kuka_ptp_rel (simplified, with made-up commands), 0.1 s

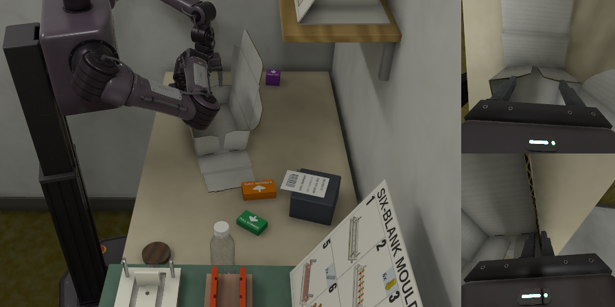R joints 59 0 -88 87 -61 -29 73, 344 204 71, 5 42 -90, -100 5 -3, 11. L joints 82 59 -99 106 -74 -10 42, 438 270 98, 4 0 -100, 100 -6 4, 86. Torso joints 835. Base. Camera 132 -1415 1174, 17 75 -64, 97 -24 -2

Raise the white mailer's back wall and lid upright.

R: PTP_REL {A1 1.02, A2 1.82, A3 1.55, A4 3.60, A5 -2.90, A6 0.20, A7 1.98}
R: GRIP(20.1)
L: PTP_REL {A1 -0.05, A2 0.13, A3 0.01, A4 0.17, A5 0.12, A6 -0.08, A7 0.02}
L: GRIP(87.4)
